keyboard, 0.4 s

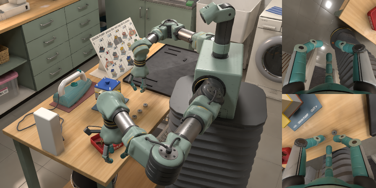R -10 938 1404, -1 100 0, 100 1 0, 27, tips 0 -23 146, 18 11 146, -18 10 146. L -99 835 810, 0 100 0, -49 0 87, 37, tips 0 27 146, 23 -13 146, -23 -13 146. Base. Camera 1060, 0 57 82, 100 0 0

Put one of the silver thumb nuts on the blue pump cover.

R> d19 f44 s2 q13 z5
